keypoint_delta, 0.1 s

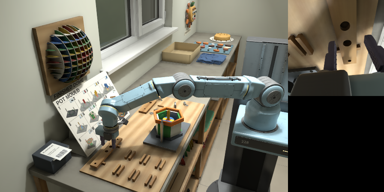R -161 732 935, 0 100 0, -90 0 43, 48. Base. Camera 784, -1 45 89, 100 2 0

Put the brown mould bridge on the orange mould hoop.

R500513501 B500500500
